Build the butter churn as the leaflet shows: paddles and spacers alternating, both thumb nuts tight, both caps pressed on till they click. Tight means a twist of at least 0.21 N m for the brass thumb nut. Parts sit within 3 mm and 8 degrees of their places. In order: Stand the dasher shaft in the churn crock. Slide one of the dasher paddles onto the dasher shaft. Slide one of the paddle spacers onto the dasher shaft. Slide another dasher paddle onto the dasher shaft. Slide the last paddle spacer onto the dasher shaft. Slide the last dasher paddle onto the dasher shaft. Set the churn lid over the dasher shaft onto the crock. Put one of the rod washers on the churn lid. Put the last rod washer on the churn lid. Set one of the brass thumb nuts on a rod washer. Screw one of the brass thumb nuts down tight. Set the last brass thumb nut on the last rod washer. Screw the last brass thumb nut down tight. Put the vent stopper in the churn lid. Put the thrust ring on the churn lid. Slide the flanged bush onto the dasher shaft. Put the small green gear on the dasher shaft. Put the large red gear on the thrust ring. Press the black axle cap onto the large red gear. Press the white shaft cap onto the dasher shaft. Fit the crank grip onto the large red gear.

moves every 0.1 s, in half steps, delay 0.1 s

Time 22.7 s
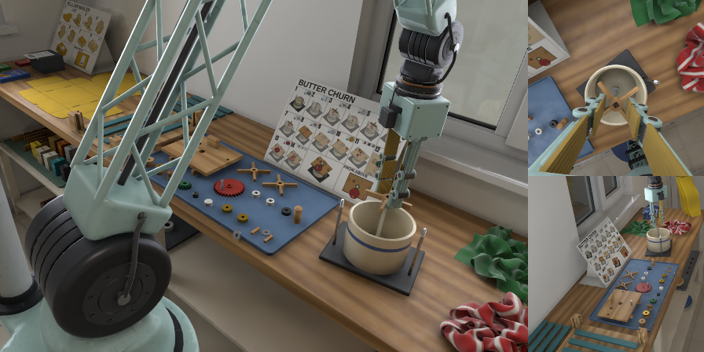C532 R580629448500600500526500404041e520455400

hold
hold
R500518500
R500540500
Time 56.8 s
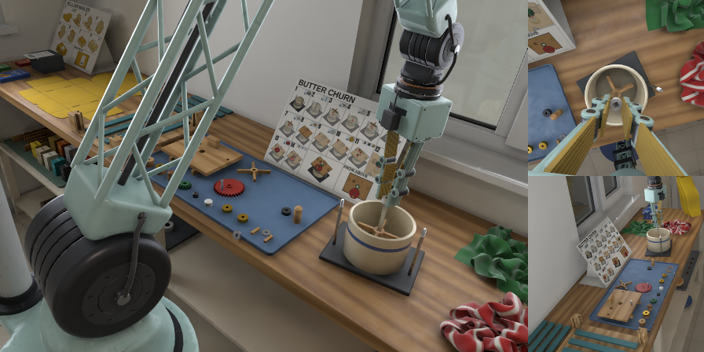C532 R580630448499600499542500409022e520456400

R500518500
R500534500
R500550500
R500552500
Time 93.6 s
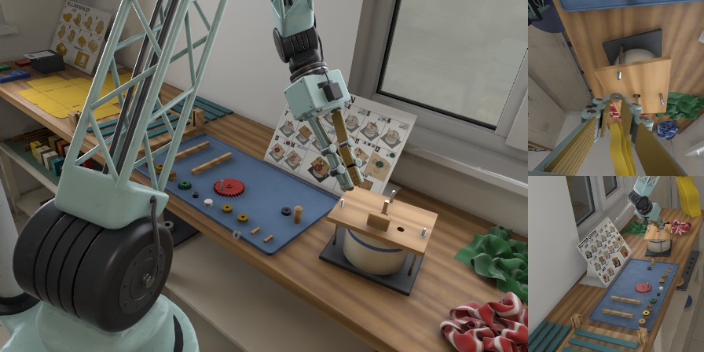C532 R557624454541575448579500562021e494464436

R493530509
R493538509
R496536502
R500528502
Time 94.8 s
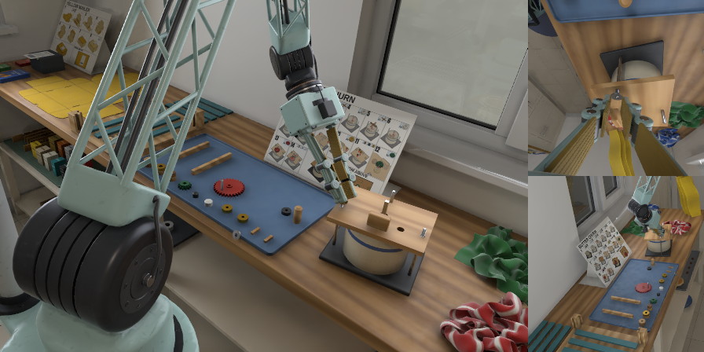C532 R555635455541575448579500562021e496470444

R500518500
R502518500
R500512500
R500506500
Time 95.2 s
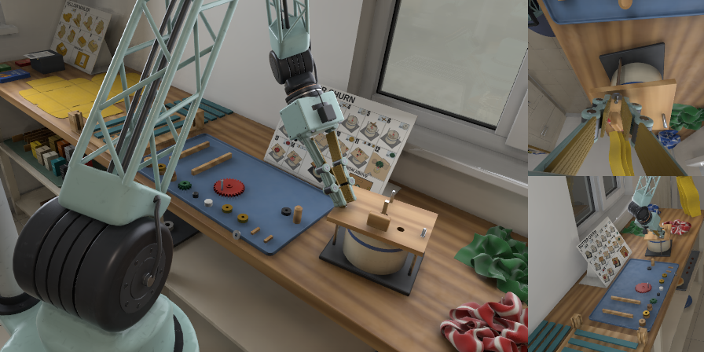C532 R555638455541575447579500562021e497472446

R500504500
hold
hold
R500500500500500500513
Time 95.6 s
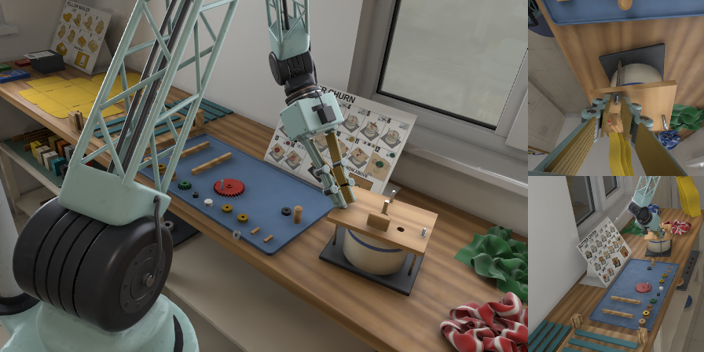C532 R555638455541575448579500562021e497472446

hold
hold
hold
hold
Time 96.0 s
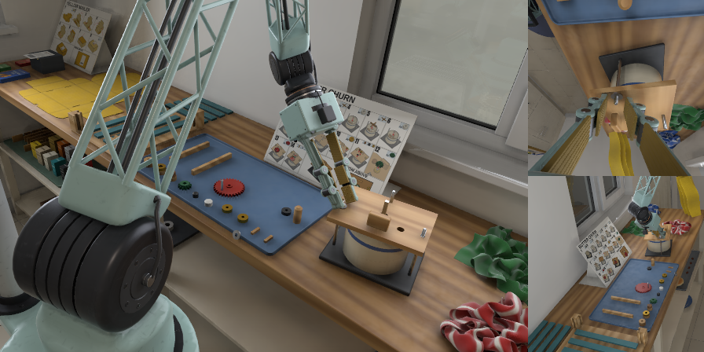C532 R555638455541575448579500562034e497472446

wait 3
R500478500
R496456498502502500500
R480444498504510504500
R462452502509520507496
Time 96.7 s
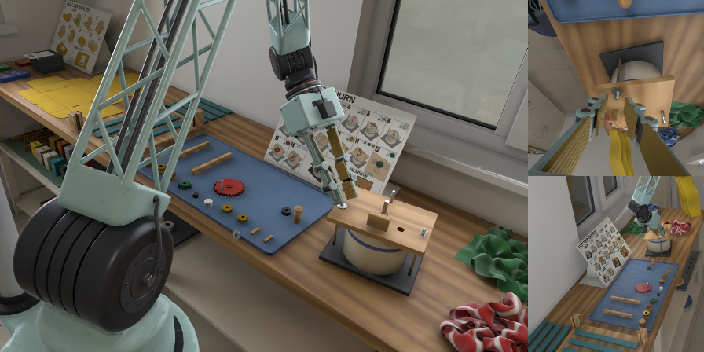C532 R554632455540575448580499561034e495467440

R450474503511526507500
R444496502511530509500
R446512501513532509500
R448516501513532511500
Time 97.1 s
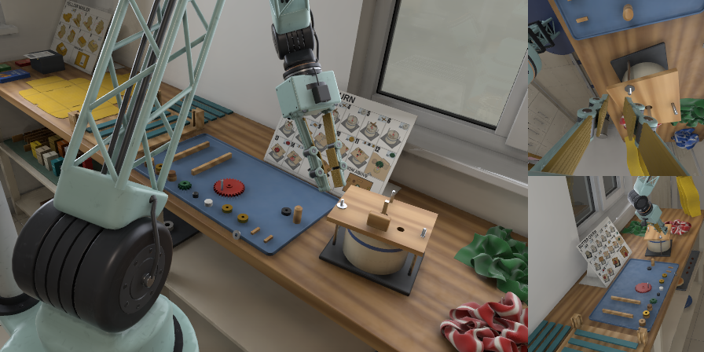C532 R544628456527581449589498545030e493463435

R450518501515532509500
R452522503515534509500
R454520501517534508500
R458520502519532506500
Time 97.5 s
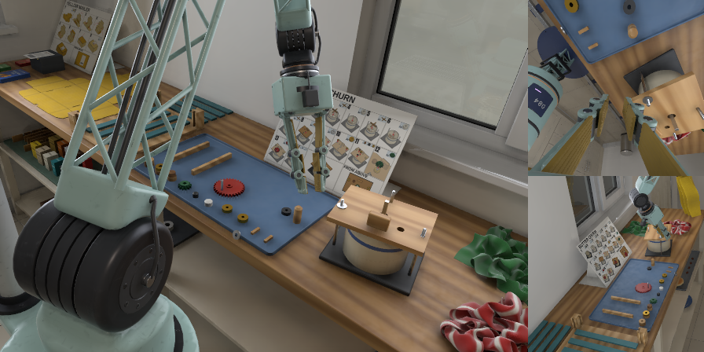C532 R533632456513587453597498523030e494462432

R458520502517532506500
R458520502517532504500
R458520502519532504500
R458520500518530502500
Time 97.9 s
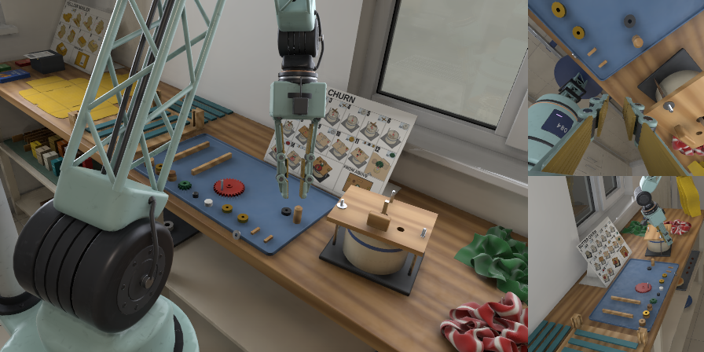C532 R524636456502592462600498500030e494459428

R460522502518530502500
R458522502518532500500
R458520500518532498500
R456522500518530498500
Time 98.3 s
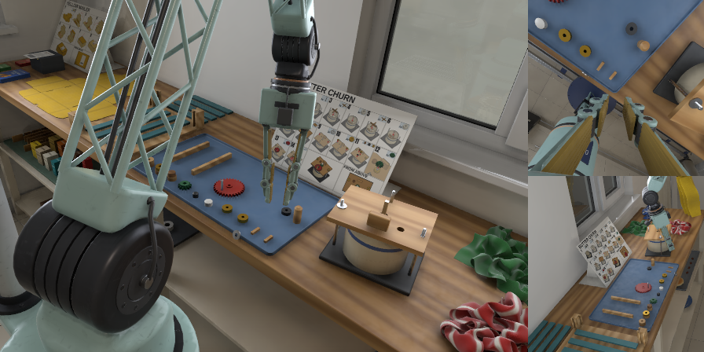C532 R515640456496596474597498478030e492457425

R456524502518530498500
R456522502518532496500
R454524503516532496500
R454526501516530494500
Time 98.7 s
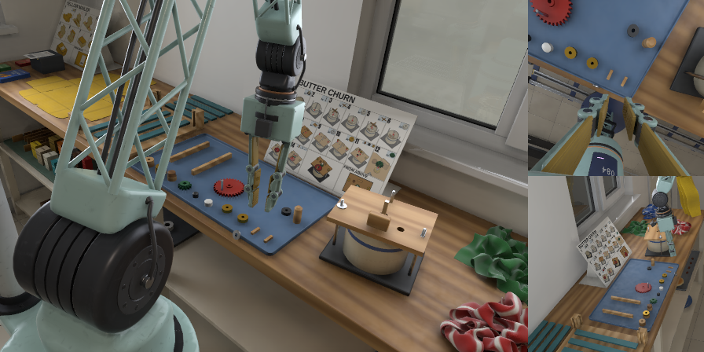C532 R506645457495599487590499456030e489455423

R454532503516530494500
R452538501516528494500
R458546502512522495500
R464548502508516497500
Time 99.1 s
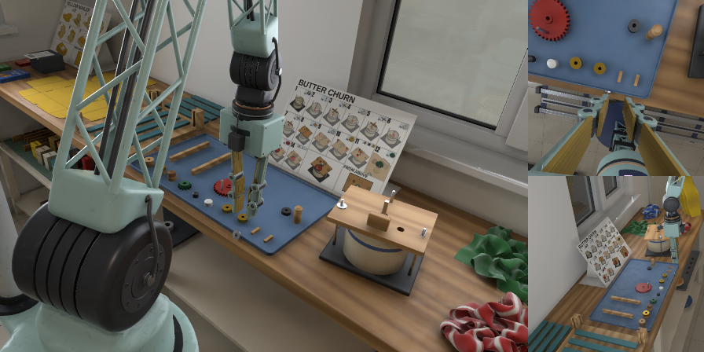C532 R496653457499600498578499438030e484457428

R478542500504508500500
R492530499
R498514500
hold
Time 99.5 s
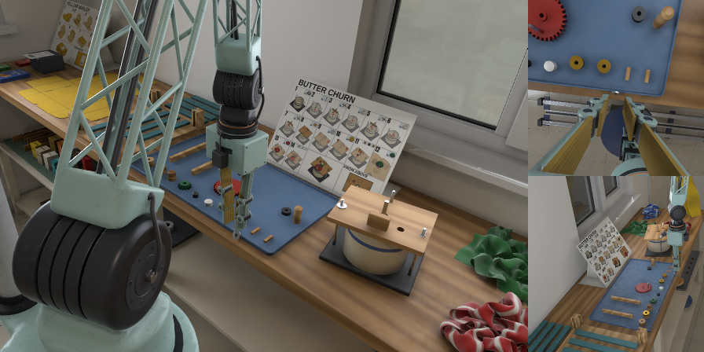C532 R492661457500600500575500434030e484461435

hold
hold
hold
R498516500
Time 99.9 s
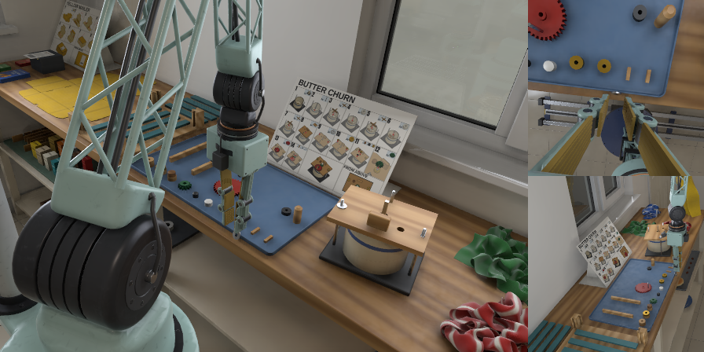C532 R492661457500600500575500434030e485461435

R496532500
R496536500
R498528498
R500520498
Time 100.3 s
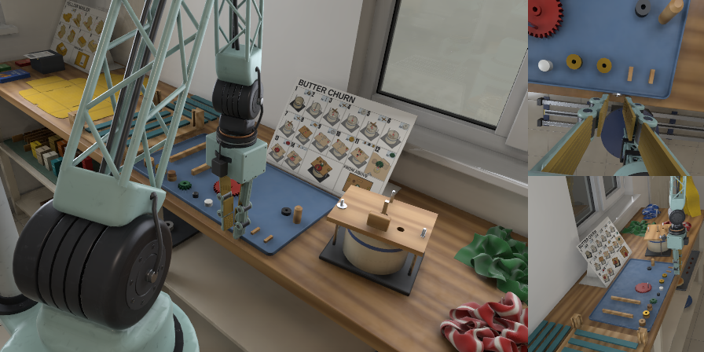C532 R491667457500600500575500434030e486466442

R502516500
R500512500
R500512500
hold
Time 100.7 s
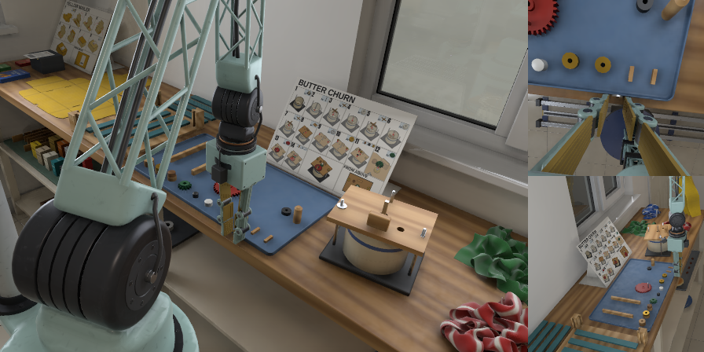C532 R491671457500600500575500434030e488469446

hold
hold
R500500500500500500489
hold
